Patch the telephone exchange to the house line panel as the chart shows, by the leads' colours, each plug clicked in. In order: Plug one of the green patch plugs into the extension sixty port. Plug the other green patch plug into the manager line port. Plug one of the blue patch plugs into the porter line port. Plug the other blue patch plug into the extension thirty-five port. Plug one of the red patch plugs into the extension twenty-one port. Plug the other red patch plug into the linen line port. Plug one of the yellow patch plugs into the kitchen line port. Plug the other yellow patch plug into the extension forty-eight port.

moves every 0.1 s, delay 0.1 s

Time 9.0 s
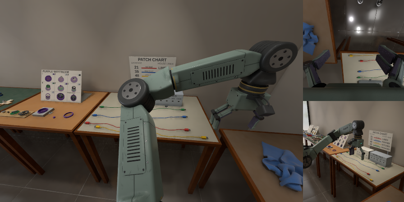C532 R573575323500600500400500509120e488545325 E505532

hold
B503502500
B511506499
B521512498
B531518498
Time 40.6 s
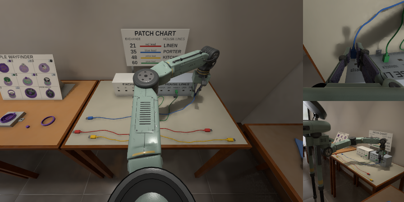C545 R569619386500600499400500507015e495565335 E500545

R500508507501496500500
R500504505
R500501503
hold
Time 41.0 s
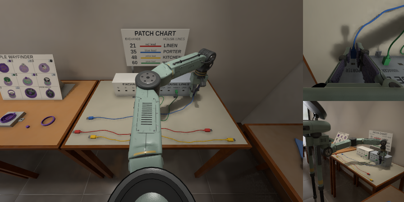C545 R569621389500600500400500500015e496567336 E500545

hold
hold
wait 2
R500500503
R501500505
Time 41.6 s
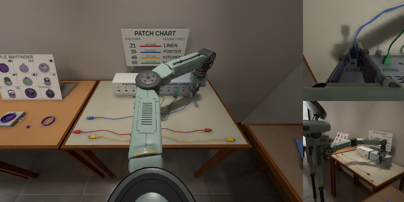C545 R569621389500600500400500500015e496567336 E500545

R501501506
R500500507
R499500508
R500500508
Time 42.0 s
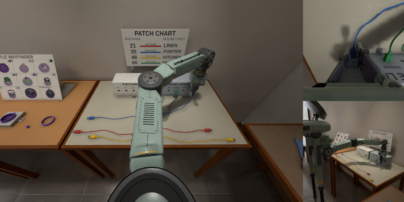C545 R569621392500600500400500500015e499567336 E500545

R500500508
R500500508
R500500509
R500500509
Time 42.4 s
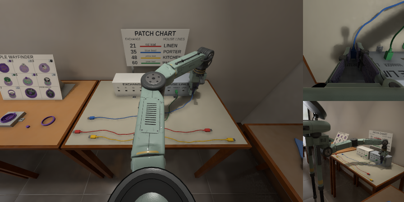C545 R569621394500600499400500500015e501568336 E500545

R500500507
hold
hold
R500500503
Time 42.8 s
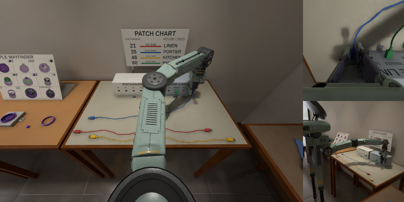C545 R569621395500600499400500500015e502568336 E500545

R500500500501500499515
hold
R500500500501500500500
hold
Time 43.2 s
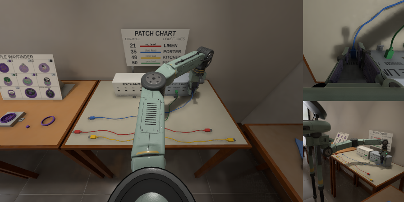C545 R569621394500600500400500500029e501568336 E500545

hold
hold
R500496498
R500492496
R498486494e494490498
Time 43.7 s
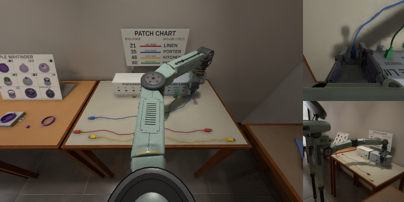C545 R569620394500600500400500500030e500567336 E500545

R495483491500499500500e492487499
R484484489500495500500e479489498
R472488488499491500500e466492496
R457493487499487500500e455493494
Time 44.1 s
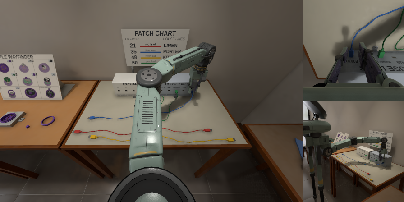C545 R564614390500600501400500495030e490562335 E500545

R449498486500485500500e447496490
R442500485500483500500e443499486
R440500485499482500500e444497481
R437501484499481500500e444497476
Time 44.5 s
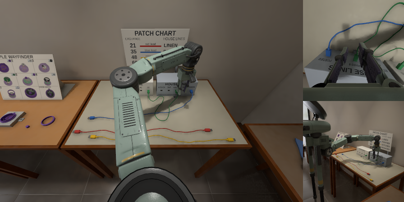C545 R541612384500600501404500471030e465560328 E500545

R439500484499482500500e449496473
R438500484499481500500
R438500484499481500500
R437501484499481500500e458500466
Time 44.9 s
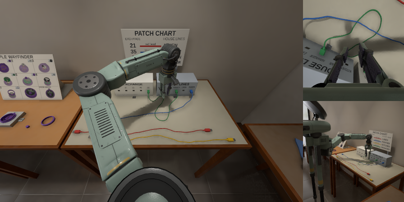C545 R514612377500600501416501446030e443560315 E500545

R439500485499482500500e463497464
R438500484499481500500e465499462
R440500484499482500500e469499462
R438501484499482501500e472499461
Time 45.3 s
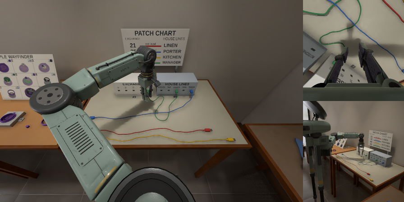C545 R487612370501600501435501424030e427559298 E500545

R438501484499481501500e476500461
R439500484499481500500e479500461
R439499484499482500500e482500463
R438500484500482501500e485500465
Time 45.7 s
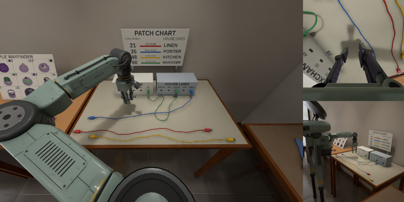C545 R460612363501600500458500409030e417559281 E500545

R440501485500482501500e488501467
R441501485500482500500e490502469
R444502485500483500500e492503473
R447510486499484501500e494504479
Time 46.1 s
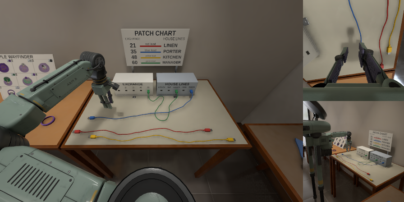C545 R433613357501600501485501401030e412560267 E500545

R454518488499486501500e495508484
R463524491500489501500e495512487
R473525493500492500500e496513491
R485520496500495500500e498509496
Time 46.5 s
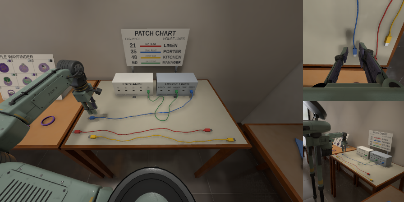C545 R415621352500600500504500400030e410565262 E500545

R494514499
R499507500
R500502500
hold
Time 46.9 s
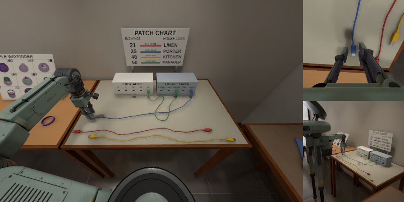C545 R412626351500600500507500400030e410567261 E500545

hold
R500504500
R500510500
R500514501
R501514501
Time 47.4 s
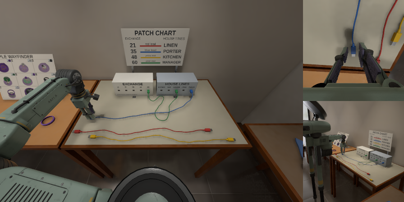C545 R412629351500600500507500400030e409569261 E500545

R501512500
R500508500500500501470
hold
R500501500
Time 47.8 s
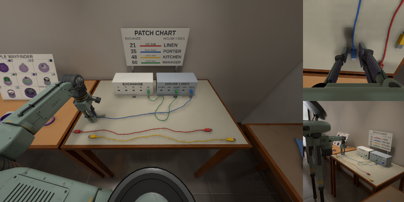C545 R412633352500600500507500400028e409570261 E500545

hold
hold
hold
hold
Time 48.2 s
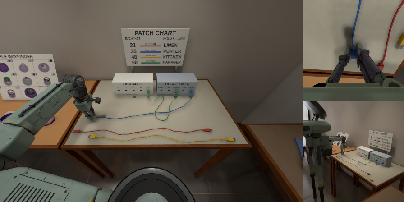C545 R412633351500600500507500400015e409570261 E500545

hold
hold
hold
R500492500
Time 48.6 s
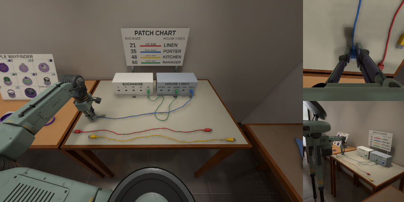C545 R412633351500600500507500400015e409571261 E500545

R501483501
R506475504500505500500e502487503
R514471509500512499500e504483510
R525471516500521500500
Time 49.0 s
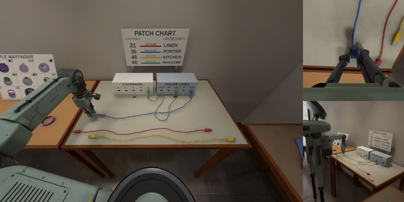C545 R415623354500600500498500400015e410566263 E500545

R534476522500529500500
R542483527500535500500
R544490528499537500500e511497535
R545496529500538500500e513498536
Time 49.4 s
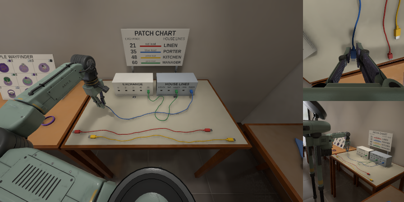C545 R432616364500600500450500413015e414563276 E500545

R546499529500539500500e515501537
R545500529500538500500e516504535
R544500529501538499500e518503535
R543503527501536499500
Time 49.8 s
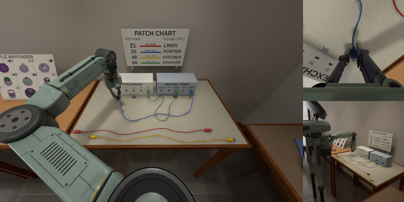C545 R452615377500600500410500456015e422564293 E500545

R538506524501531500500
R531509522501526500500
R522512519500520500500
R513512514500512500500
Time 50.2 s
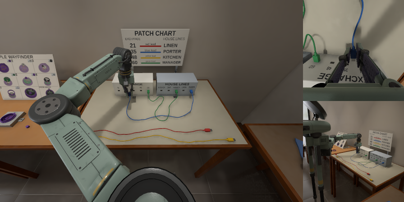C545 R466619387500600499400500495015e430568305 E500545

R506509509501505500500
R502504505
R500501503
hold
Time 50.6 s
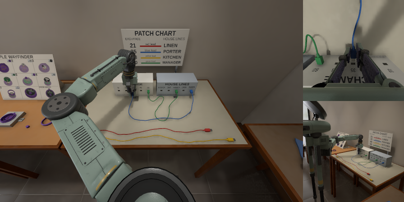C545 R468622389500600500400500500015e432569307 E500545

hold
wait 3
R500500503
R501500505e504497504
R501500507e505497505
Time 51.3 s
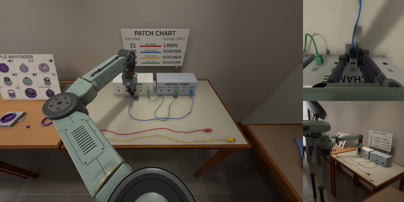C545 R468622390500600500400500499015e433569308 E500545

R500499507e506497507
R500500507
R500500508
R500500508
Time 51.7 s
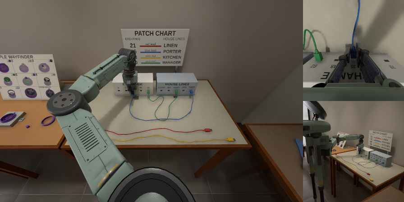C545 R468621393500600500400500500015e435568310 E500545

R500500508
R500500508
R500500509
hold
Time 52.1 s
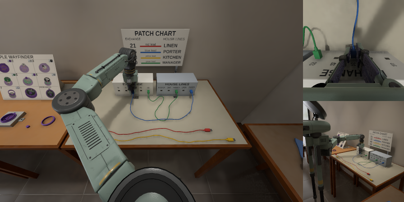C545 R468621395500600499400500500015e437568312 E500545

hold
R500500503
R500500500502500500515
hold
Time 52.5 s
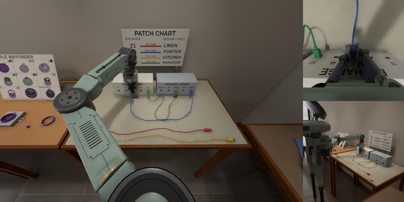C545 R468621395500600499400500500015e436569311 E500545

hold
R500500500500500500500
hold
hold
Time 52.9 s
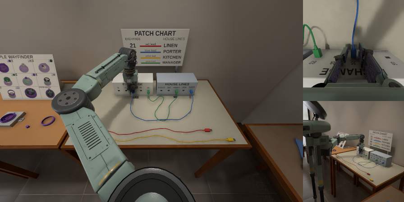C545 R468621395500600500400500500030e436569311 E500545

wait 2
R500496498
R500491496
R499486493500499500500
R496483489500498500500
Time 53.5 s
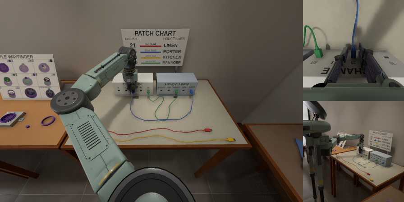C545 R468619394500600500400500499030e435567310 E500545

R488484482500492500500
R479488475500485500500e480489474
R469493468500479500500
R461497461499474500500
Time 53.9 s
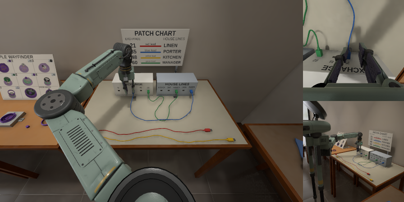C545 R461613385500600501402500483030e426563299 E500545

R457500459499472499500
R455501457499470499500e475498452
R453500455499469500500e478497449
R455500457500470500500e483497451
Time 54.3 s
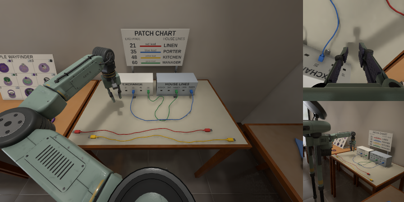C545 R442613367500600500418500443030e415563278 E500545

R454501457500469500500e486497450
R455500457499469500500e490498452
R456500457499470500500e493499453
R456502458499471500500e496499456
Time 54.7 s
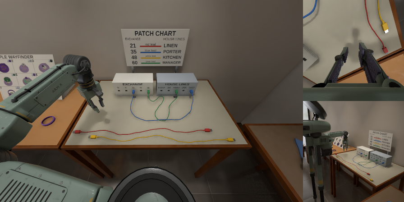C545 R421613348500600501453500411030e410562256 E500545

R460510462499473499500e498502461
R465519467499477500500
R472524474499482500500
R479525481500486500500
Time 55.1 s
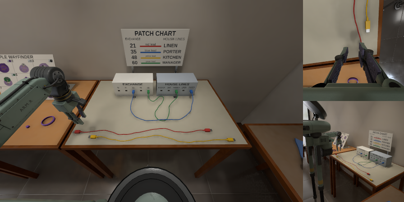C545 R405618332500600500490500401030e409565241 E500545

R488521489500492500500
R495514495500497501500
R499506499500499501500
hold
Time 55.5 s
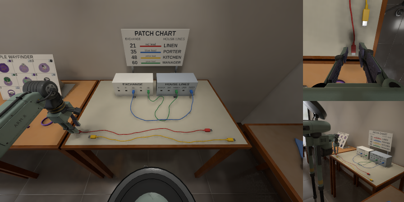C545 R400626328500600500501500400030e409569238 E500545

R500500500
hold
hold
R501505500
R501510500e500501499
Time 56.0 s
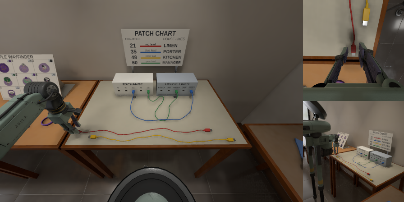C545 R400627328500600500501500400030e409569238 E500545

R500514500
R499514501
R500512501
R500507500500501500470
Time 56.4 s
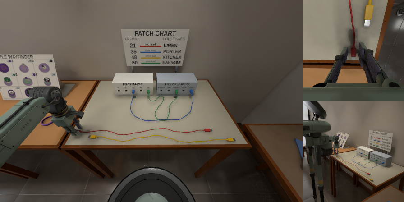C545 R400633328500600500501500400030e408571238 E500545

R500504500
R500501500500500500500
hold
hold
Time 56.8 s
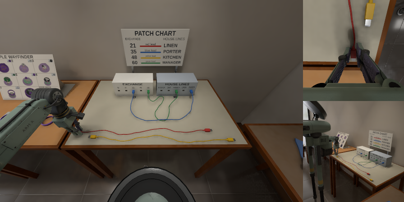C545 R400634328500600500500500400016e408572238 E500545

hold
hold
hold
hold
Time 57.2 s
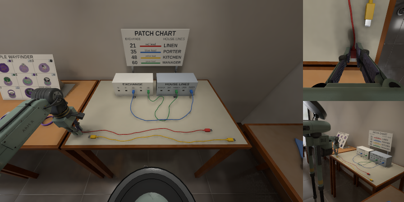C545 R400634328500600500500500400015e408572238 E500545

hold
R500492500
R501484501500501500500
R506476507500505500500
R514472515500511500500e501484514
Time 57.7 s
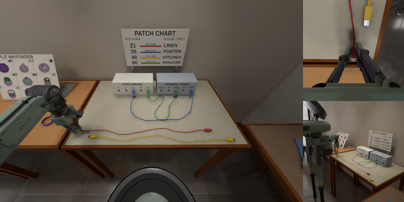C545 R401627329500600500497500400015e408569239 E500545

R524471526500520500500
R533475536500527500500
R539483544499533500500
R543490549500537500500e505497551
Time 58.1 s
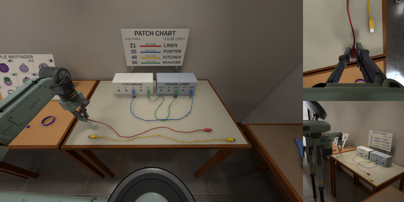C545 R415616344500600500459500409015e409564255 E500545

R545495549500537500500e509497553
R545499548501537500500e512501553
R544500549501537500500e516503554
R543501548501536500500e519503552
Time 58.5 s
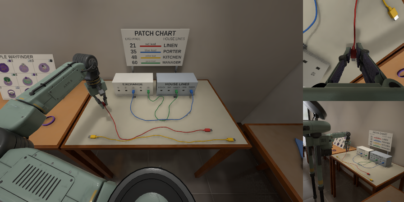C545 R435615366500600499416500446015e415564279 E500545

R540503544501534500500e521504547
R536506540501530500500e522505542
R529510535501524500500e520506534
R521513528501518500500
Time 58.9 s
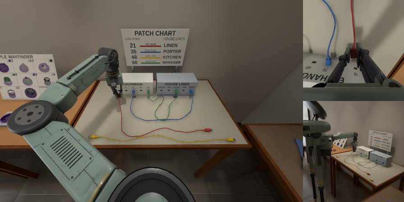C545 R451618383500600499401500490015e425566298 E500545

R512511519501511500500
R505509512501505500500
R501505506
R499502503
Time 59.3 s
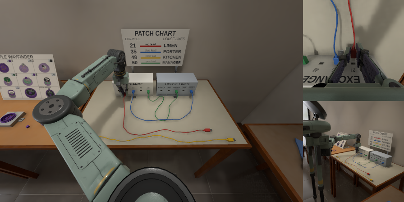C545 R455622389500600500400500500015e429569303 E500545

hold
hold
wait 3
R501499502
R501499505
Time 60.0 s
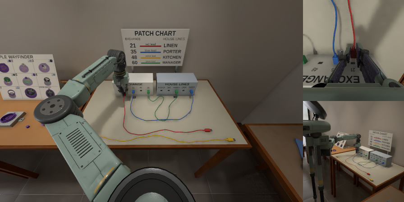C545 R455622390500600500400500500015e429569304 E500545

R501499507
R500500507
R500500507
R500500508
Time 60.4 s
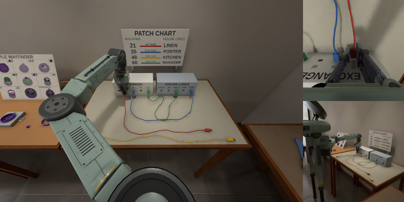C545 R455621393500600500400500500015e431569306 E500545

R500500508
R500500508
R500500508
R500500508
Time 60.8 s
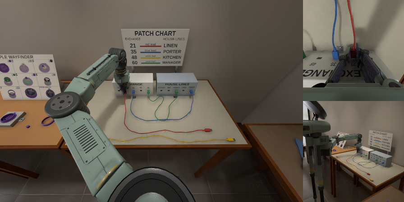C545 R455621395500600499400500500015e433569309 E500545

R500500507
hold
hold
R500500502
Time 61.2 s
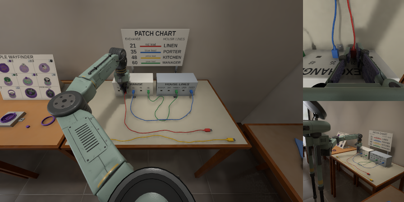C545 R455622396500600499400500500015e434569309 E500545

R500500500501500500515
R500500500501500500500
hold
hold
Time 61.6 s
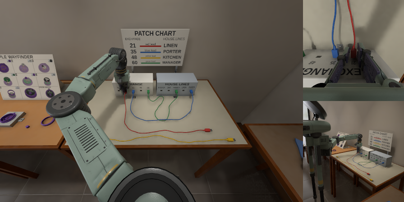C545 R455621396500600500400500500029e433569308 E500545

hold
hold
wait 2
R500496498
R501491496
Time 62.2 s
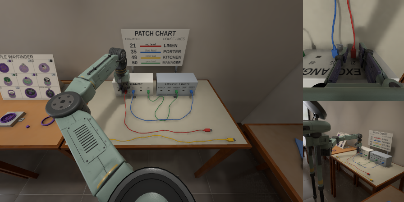C545 R455621395500600500400500500030e433569308 E500545

R502486494e497491494
R504483491500502500500e497489495
R514485486500506500500e495491492
R526488481500510500500e494493491
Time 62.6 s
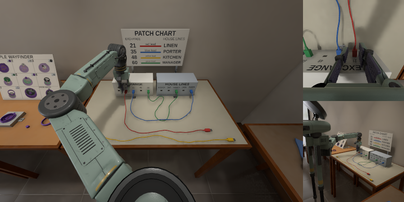C545 R458614391500600501400500504030e431565305 E500545

R538493477499514500500e496496494
R547498475499518500500e499497498
R553500473499520500500
R556500471499521499500
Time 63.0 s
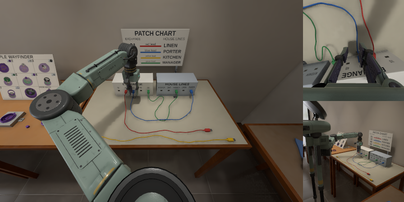C545 R477612380499600500404499529030e430564304 E500545

R556500471499521499500e506500507
R557500470500522499500e509499510
R556500471500521500500e513499514
R556501472499521500500e516500517
